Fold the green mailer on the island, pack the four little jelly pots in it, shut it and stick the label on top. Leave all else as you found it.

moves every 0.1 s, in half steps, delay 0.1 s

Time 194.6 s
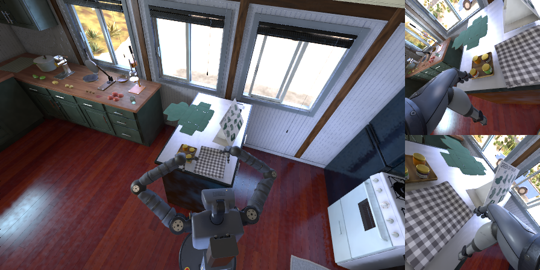C547 R565797467500600500488500599096t515488623i521606624m504606625r487607622l472604602e637784418 L480786439500600500512500401096t515512623i521394624m504394625r487393622l472396602e415768380

hold
R500494500 L500494500
R500480500e500482500 L500480500e500482500
R500464500e500464500 L500464500e500464500
R500452497e500454500 L500454497e500454500
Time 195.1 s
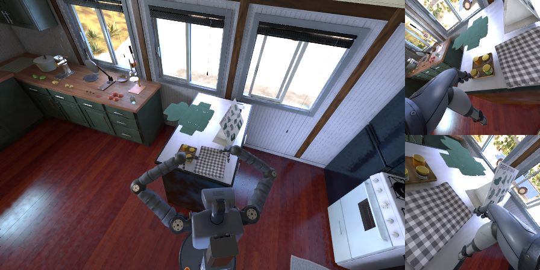C547 R565794467500600500488500599096t515488623i521606624m504606625r487607622l472604602e637782418 L480783439500600500512500401096t515512623i521394624m504394625r487393622l472396602e416767380

R500450497e498454501 L500450497e501454502
R500452500e498454501 L500450500e501454502
R500462500e502458499 L498460501e499458498
R500476500e504468499 L500476500e497468497
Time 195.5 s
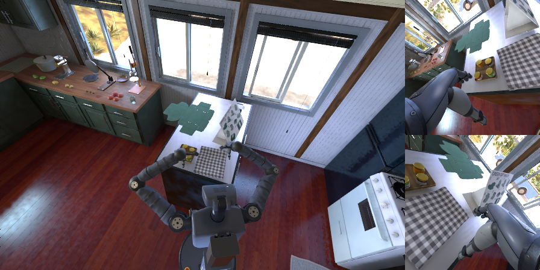C547 R565783467500600500488500599096t515488623i521606624m504606625r487607622l472604602e637772418 L480772439500600500512500401096t515512623i521394624m504394625r487393622l472396602e416756381

R500490500
hold
hold
hold
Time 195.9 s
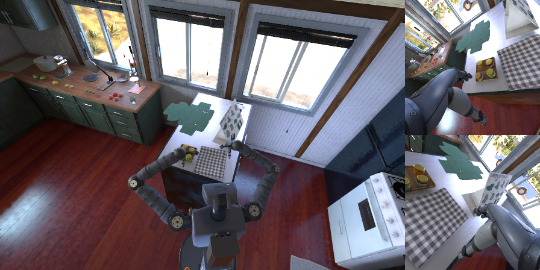C547 R565781467500600500488500599096t515488623i521606624m504606625r487607622l472604602e637768418 L480771439500600500512500401096t515512623i521394624m504394625r487393622l472396602e415752380

hold
B500500501
B501500506
B502500515
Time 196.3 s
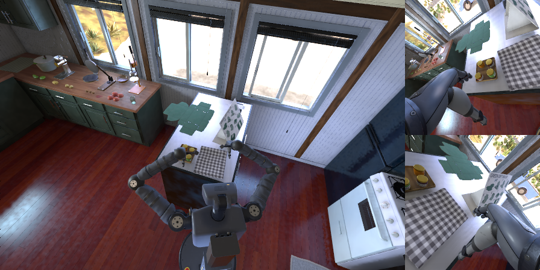C547 R565781467500600500488500599096t515488623i521606624m504606625r487607622l472604602e637768418 L479770439500600500512500401096t515512623i521394624m504394625r487393622l472396602e415752380

B504500525
R496500501 B505500533
B506500540
L497500500 B507500548
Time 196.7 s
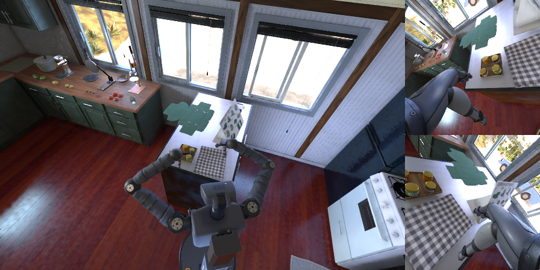C547 R553781471500600500480500598096t515488623i521606624m504606625r487607622l472604602e630768426 L470770435500600500520500402096t515512623i521394624m504394625r487393622l472396602e412752373

B508500555
B509501561
R497500500 L496500498 B510501566
B511501571
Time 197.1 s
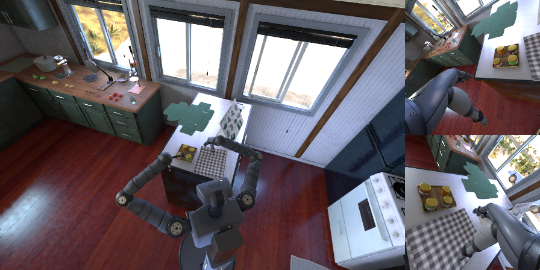C547 R527781475500600500463500593096t515488623i521606624m504606625r487607622l472604602e612768443 L452770426500600500537500407096t515512623i521394624m504394625r487393622l472396602e405753356

B511501574
R499498498 B512501578
B512501580
B512501581
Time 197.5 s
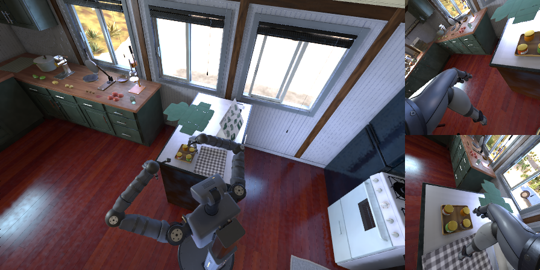C547 R492781473500600500443500582096t515488623i521606624m504606625r487607622l472604602e583768462 L430770408500600500557500418096t515512623i521394624m504394625r487393622l472396602e401753330

B512501581
B512501581
B512501580
B512501577
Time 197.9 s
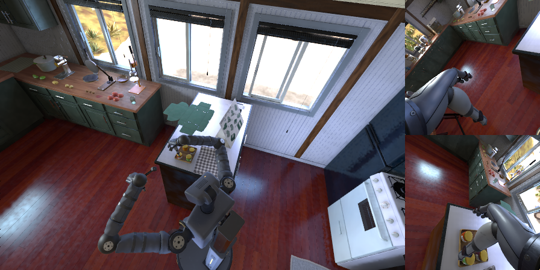C547 R456781463500600500424500566096t515488623i521606624m504606625r487607622l472604602e547768474 L411770384500600500576500434096t515512623i521394624m504394625r487393622l472396602e403753301

B511501573
B510501569
B509501564
B509501557
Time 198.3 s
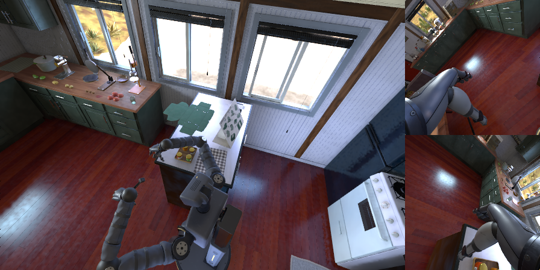C547 R427781446500600500412500547096t515488623i521606624m504606625r487607622l472604602e512768477 L401770360500600500588500453096t515512623i521394624m504394625r487393622l472396602e411753276

R503500500 B508501551
L501500502 B506501544
L503500503 B505501536
B504501528
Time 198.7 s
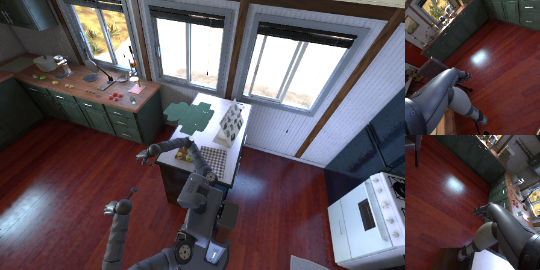C547 R409781432500600500406500534096t515488623i521606624m504606625r487607622l472604602e488768474 L397770342500600500594500466096t515512623i521394624m504394625r487393622l472396602e420753260

B503501520
R503500503 B502501512
L500500503
B504500500
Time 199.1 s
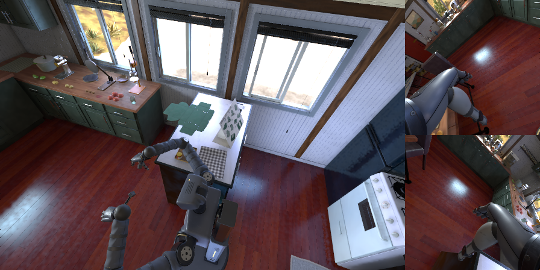C547 R404781426500600500404500529096t515488623i521606624m504606625r487607622l472604602e478768472 L396770336500600500596500471096t515512623i521394624m504394625r487393622l472396602e424753254

B510500498
B517500498
B523500496
R494502502 B529500495
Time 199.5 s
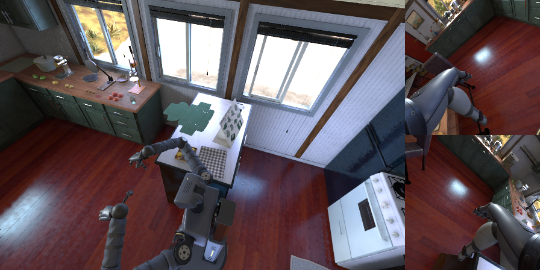C547 R400781427500600500404500528096t515488623i521606624m504606625r487607622l472604602e474768473 L391770337500600500596500472096t515512623i521394624m504394625r487393622l472396602e420753255

L498500501 B535500493
B540500493
B545500493
B550500493
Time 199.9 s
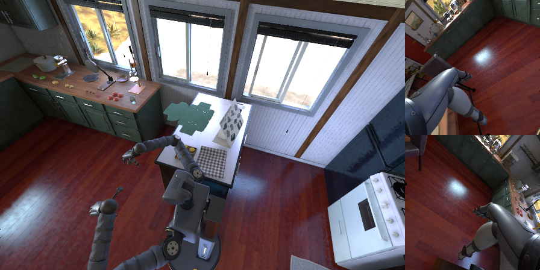C547 R385781433500600500404500530096t515488623i521606624m504606625r487607622l472604602e461768478 L376770344500600500596500471096t515512623i521394624m504394625r487393622l472396602e405753260

B554500493
B558499493
B562499492
B565499493
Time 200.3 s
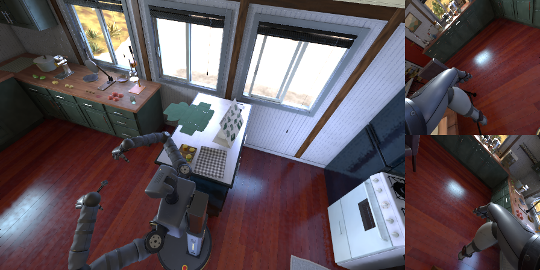C547 R363781443500600500405500531096t515488623i521606624m504606625r487607622l472604602e441768486 L352770353500600500595500469096t515512623i521394624m504394625r487393622l472396602e382753269

B567499494
B569499494
B571499494
B573499495
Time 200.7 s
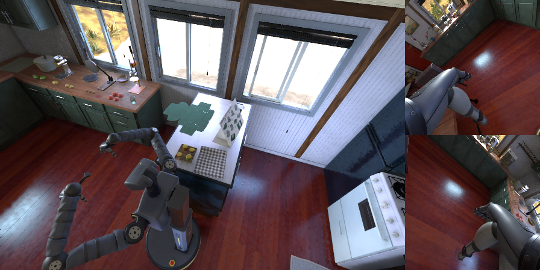C547 R336781454500600500406500533096t515488623i521606624m504606625r487607622l472604602e416768496 L324770365500600500594500467096t515512623i521394624m504394625r487393622l472396602e352752280

B573499495
B573499495
B572499495
B571500496
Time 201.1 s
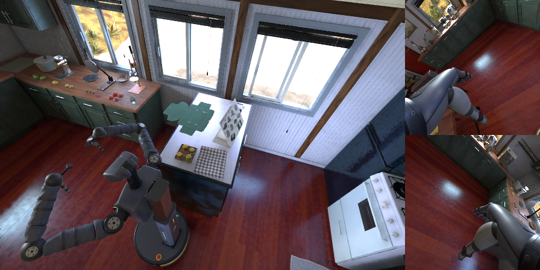C547 R308781468500600500406500535096t515488623i521606624m504606625r487607622l472604602e388768507 L294770378500600500594500465096t515512623i521394624m504394625r487393622l472396602e320752293

B570500496
B568499494
B565499493
B562500496
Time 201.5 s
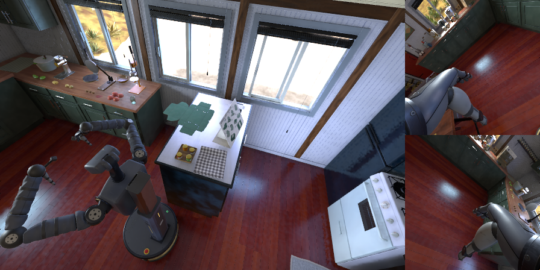C547 R281781480500600500407500537096t515488623i521606624m504606625r487607622l472604602e361768519 L265771391500600500593500463096t515512623i521394624m504394625r487393622l472396602e290752306

B558500497
B554500495
B550500495
B546500496
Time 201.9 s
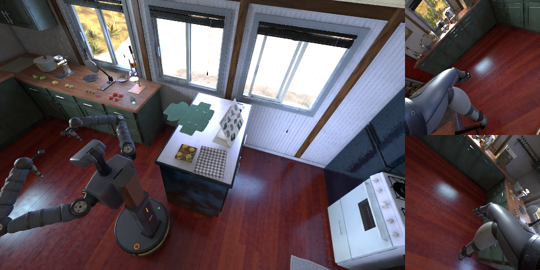C547 R259781491500600500407500538096t515488623i521606624m504606625r487607622l472604602e339768529 L242770402500600500593500462096t515512623i521394624m504394625r487393622l472396602e265752317

B540500496
B535500497
B529500498
B523500498
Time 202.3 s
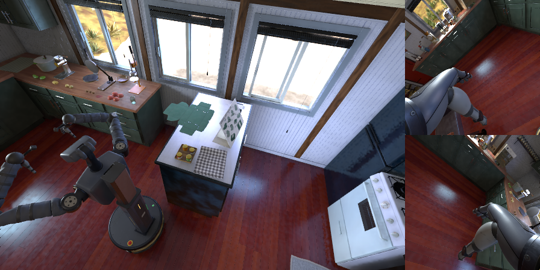C547 R244781498500600500408500538096t515488623i521606624m504606625r487607622l472604602e324768536 L226771410500600500592500462096t515512623i521394624m504394625r487393622l472396602e247753324

B517500498
B511500499
B505500500
hold
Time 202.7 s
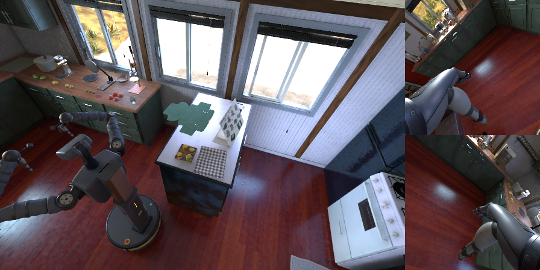C547 R238781502500600500408500539096t515488623i521606624m504606625r487607622l472604602e317768539 L220771413500600500592500461096t515512623i521394624m504394625r487393622l472396602e240752328

hold
hold
hold
hold
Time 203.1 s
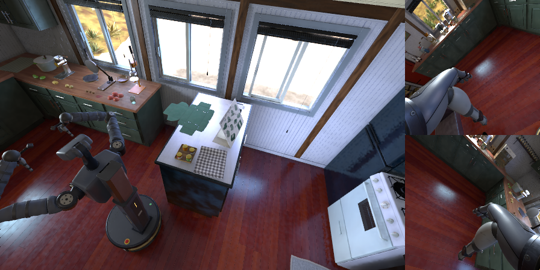C547 R238781501500600500408500539096t515488623i521606624m504606625r487607622l472604602e317768539 L220770413500600500592500461096t515512623i521394624m504394625r487393622l472396602e239752328

hold
hold
B500500499
B502500497
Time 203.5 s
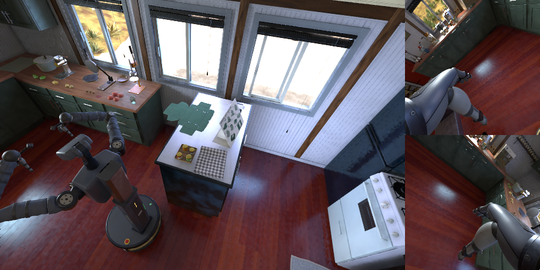C547 R238781501500600500408500539096t515488623i521606624m504606625r487607622l472604602e317768539 L220770413500600500592500461096t515512623i521394624m504394625r487393622l472396602e239752328

B506500492
B509500487
B512500482
B516500478
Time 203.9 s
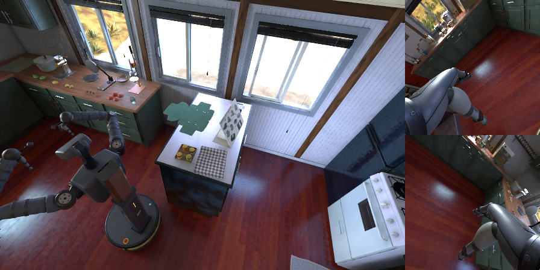C547 R238781505500600500409500541096t515488623i521606624m504606625r487607622l472604602e317768541 L218770417500600500591500459096t515512623i521394624m504394625r487393622l472396602e236753331

R501500502 B519500473
B522499469
L500500503 B525499464
B528499461
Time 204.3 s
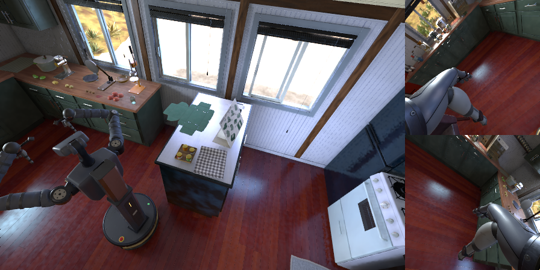C547 R240781518500600500413500549096t515488623i521606624m504606625r487607622l472604602e321768546 L211770432500600500587500451096t515512623i521394624m504394625r487393622l472396602e223753344

B530499458
B533499453
R501500502 B536498449
L500500503 B539498445
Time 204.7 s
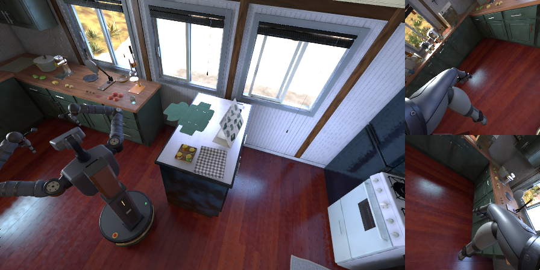C547 R243781537500600500420500560096t515488623i521606624m504606625r487607622l472604602e327768554 L204770456500600500580500440096t515512623i521394624m504394625r487393622l472396602e204752366

B542498443
B544497440
B546497435
B548497434
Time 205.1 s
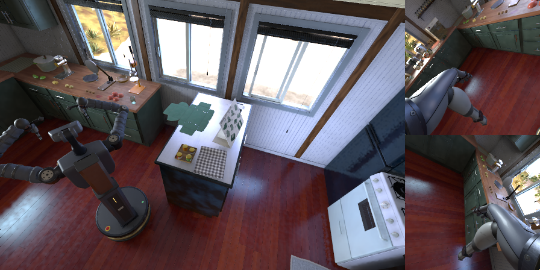C547 R252781563500600500433500574096t515488623i521606624m504606625r487607622l472604602e337768564 L198770490500600500567500426096t515512623i521394624m504394625r487393622l472396602e183752400

B550497432
L501500502 B552496428
B554496425
B555496424
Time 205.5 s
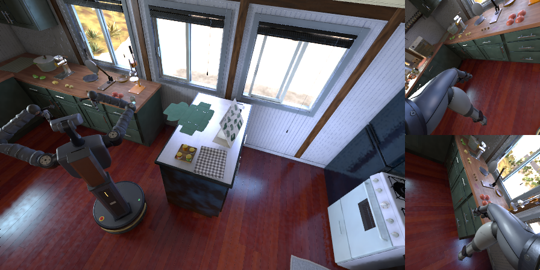C547 R268781590500600500450500587096t515488623i521606624m504606625r487607622l472604602e352768572 L200770531500600500550500413096t515512623i521394624m504394625r487393622l472396602e166752446

R504500502 B557496422
L503500500 B558495420
B559495418
B559495418
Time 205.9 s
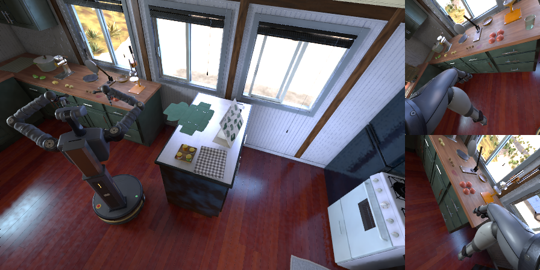C547 R294781617500600500473500596096t515488623i521606624m504606625r487607622l472604602e370768579 L213770576500600500527500404096t515512623i521394624m504394625r487393622l472396602e159752501

B560495418
B561495416
B562495416
B562494415
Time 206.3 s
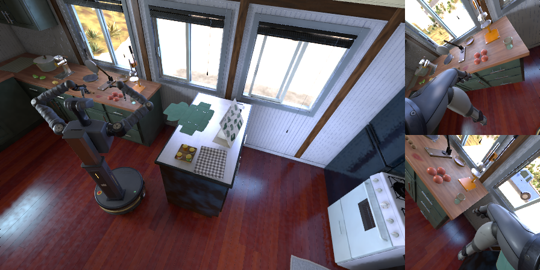C547 R326781637500600500498500600096t515488623i521606624m504606625r487607622l472604602e390768580 L238770618500600500502500400096t515512623i521394624m504394625r487393622l472396602e166752559

B561494415
B561494416
B561494418
B561494418
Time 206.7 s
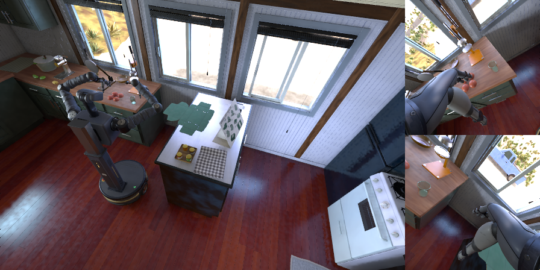C547 R364781648500600500525500597096t515488623i521606624m504606625r487607622l472604602e410768576 L274770653500600500475500403096t515512623i521394624m504394625r487393622l472396602e189752615

B560495419
B559495421
B557495421
B556495423
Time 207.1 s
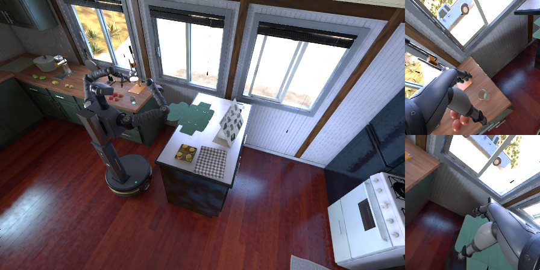C547 R402781649500600500549500587096t515488623i521606624m504606625r487607622l472604602e429768568 L316771677500600500451500413096t515512623i521394624m504394625r487393622l472396602e225752662

B555495426
B554495429
B552496431
B550496435
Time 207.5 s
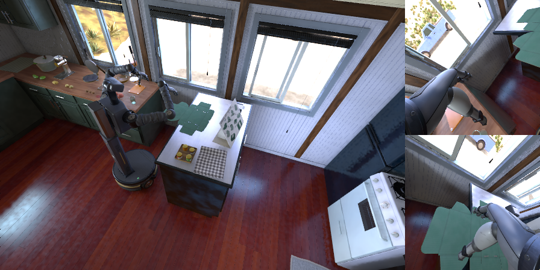C547 R436781640500600500568500573096t515488623i521606624m504606625r487607622l472604602e443768555 L360771688500600500432500427096t515512623i521394624m504394625r487393622l472396602e268752696

B548496437
B546497441
R499500498 B544497445
B542497447
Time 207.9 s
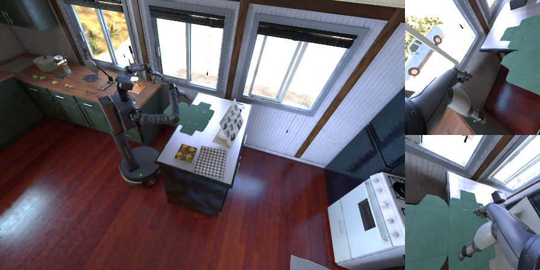C547 R464781627500600500582500558096t515488623i521606624m504606625r487607622l472604602e453768542 L399770689500600500418500442096t515512623i521394624m504394625r487393622l472396602e312752717

B539498451
L499498498 B536498456
R497498500 B534498458
B531499462
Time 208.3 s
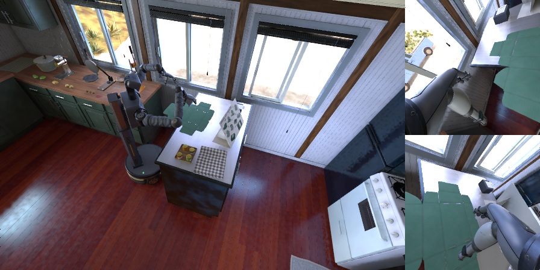C547 R484781612500600500590500543096t515488623i521606624m504606625r487607622l472604602e459768530 L430770684500600500410500457096t515512623i521394624m504394625r487393622l472396602e350752726

B528499468
B525499470
B522499473
L497500500 B519500478
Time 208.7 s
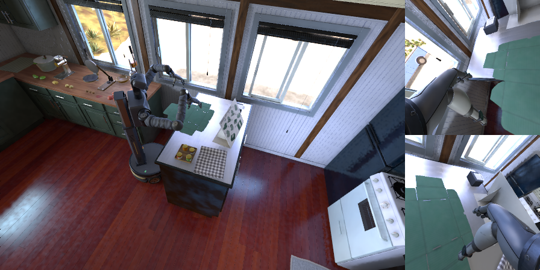C547 R496781600500600500595500532096t515488623i521606624m504606625r487607622l472604602e462768521 L451770678500600500405500468096t515512623i521394624m504394625r487393622l472396602e378752729

B516500482
B513500484
R498498504 L497498503 B510500487
R498500501 B507500490
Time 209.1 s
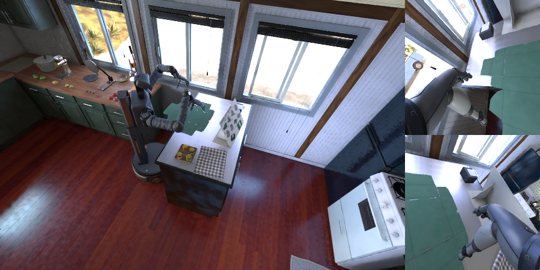C547 R502781594500600500596500527096t515488623i521606624m504606625r487607622l472604602e464768516 L462771675500600500404500473096t515512623i521394624m504394625r487393622l472396602e393752729

L497498500
hold
hold
hold
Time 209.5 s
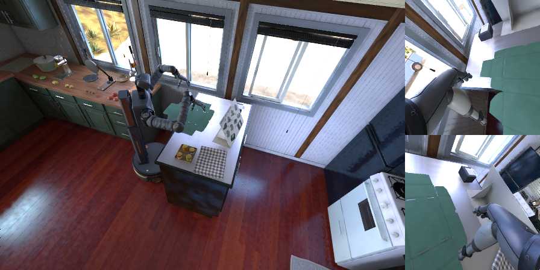C547 R503781593500600500597500526096t515488623i521606624m504606625r487607622l472604602e465768515 L464770674500600500403500474096t515512623i521394624m504394625r487393622l472396602e397753729

hold
hold
hold
hold
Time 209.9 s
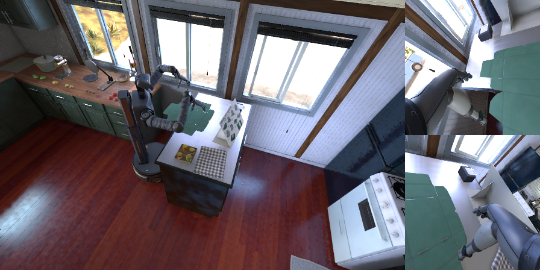C547 R503781593500600500597500525096t515488623i521606624m504606625r487607622l472604602e464768515 L464770674500600500403500475096t515512623i521394624m504394625r487393622l472396602e397753729

hold
hold
L504502502501504502500
L511504506501510504500
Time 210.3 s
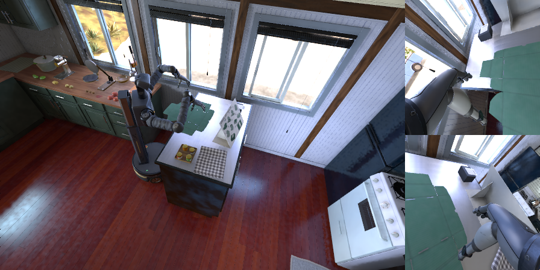C547 R503781592500600500597500525096t515488623i521606624m504606625r487607622l472604602e464768515 L464770674500600500403500475096t515512623i521394624m504394625r487393622l472396602e397753729

L520508511501518507500e513522502
L527510519501524510500e518532503
L535516525501530510500e518534503
L540522531501534510500e520544504
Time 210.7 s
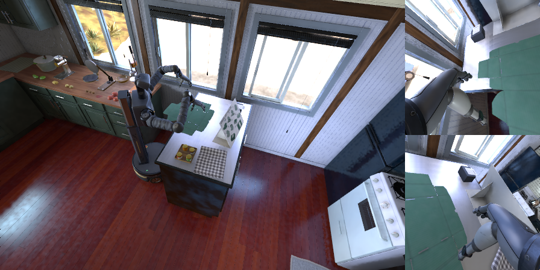C547 R503781592500600500597500525096t515488623i521606624m504606625r487607622l472604602e464768515 L469772677494600501401494490096t515512623i521394624m504394625r487393622l472396602e400757729

L541530538501538510500e520550504
L544538544501540507500e517552504
L543544550498540504500e515554503
L540550553500538503500e508550503
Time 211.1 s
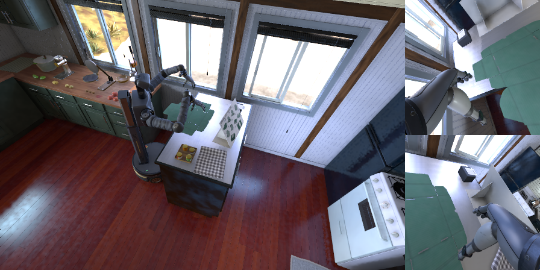C547 R503781592500600500597500525096t515488623i521606624m504606625r487607622l472604602e464768515 L478779686488599504403487519096t515512623i521394624m504394625r487393622l472396602e404766730

L537552552498534501500e507548502
L532552549500532500500e506548500
Re501504502 L525550544499528498500e506542500
L519544537499520498500e503534500
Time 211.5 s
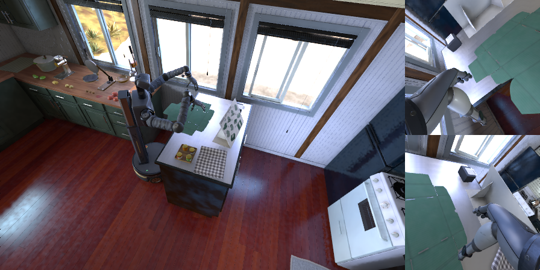C547 R503781592500600500597500525096t515488623i521606624m504606625r487607622l472604602e464768515 L485791697488599506411487543096t515512623i521394624m504394625r487393622l472396602e406777730

L512532529500514497500e501522502
L507520518502508499500e502512499
L502508506500504500500e500504500
Le502504499
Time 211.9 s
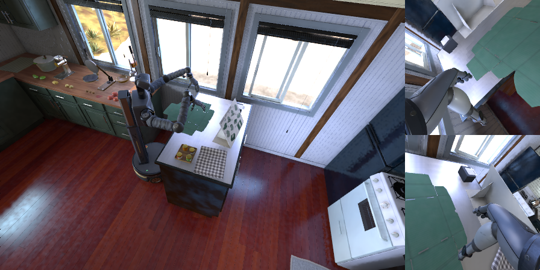C547 R503781593500600500597500525096t515488623i521606624m504606625r487607622l472604602e465769515 L488797702489599506415488551096t515512623i521394624m504394625r487393622l472396602e406783730

hold
hold
hold
R498500501
R495502504504500502500
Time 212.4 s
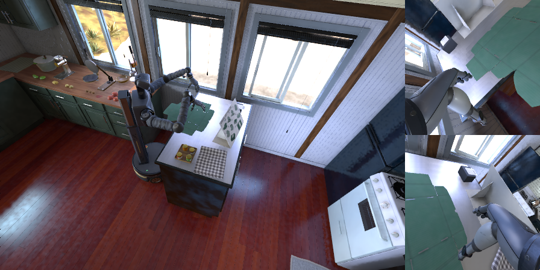C547 R503781593500600500597500525096t515488623i521606624m504606625r487607622l472604602e465768515 L488797702489599506415488551096t515512623i521394624m504394625r487393622l472396602e407783730

R494506511511498506500
R490508516516498513500
R486508520522498516500
R481508527527498519500
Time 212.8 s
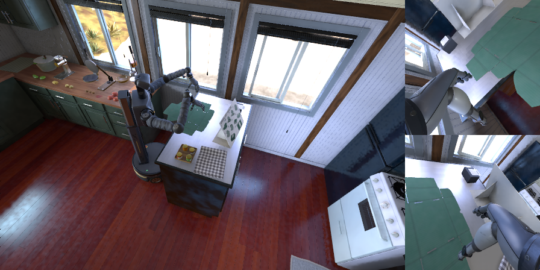C547 R501783596493599509596504527096t515488623i521606624m504606625r487607622l472604602e465770514 L488797702489599506415488551096t515512623i521394624m504394625r487393622l472396602e407783730

R476506531531498524500e498518491
R472504535538500528500e494522484
R468496536543502534500
R465488536548502540500
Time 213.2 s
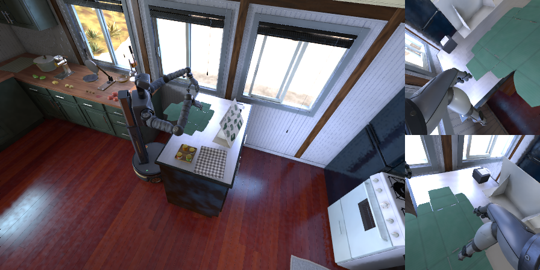C547 R495784604475591534594515530096t515488623i521606624m504606625r487607622l472604602e464775512 L488797702489599506415488551096t515512623i521394624m504394625r487393622l472396602e407783730

R465476533552504545500
R467464529556506549500
R470450523560508557500
R478438511562510563500
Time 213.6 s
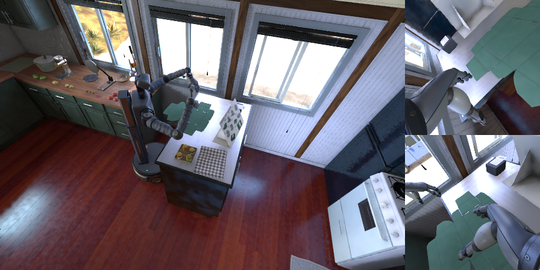C547 R487776612450557565587534536096t515488623i521606624m504606625r487607622l472604602e463783509 L488797702489599506415488551096t515512623i521394624m504394625r487393622l472396602e407783730

R487424498564512569500
R503414482567512574500
R518408463566512580500
R537406442568512584500e468538469
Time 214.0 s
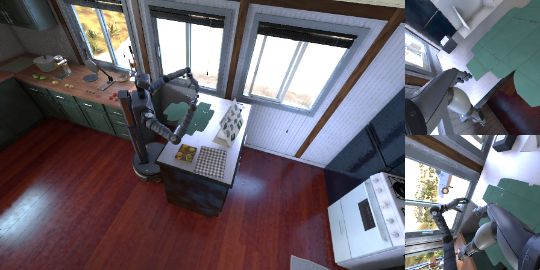C547 R485756611444489582566555552096t515488623i521606624m504606625r487607622l472604602e459794505 L488797702489599506415488551096t515512623i521394624m504394625r487393622l472396602e407783730

R549410428567510590500
R551426437561502601500
R545450472551486612500e492518497
R536474508542470619500e504500505
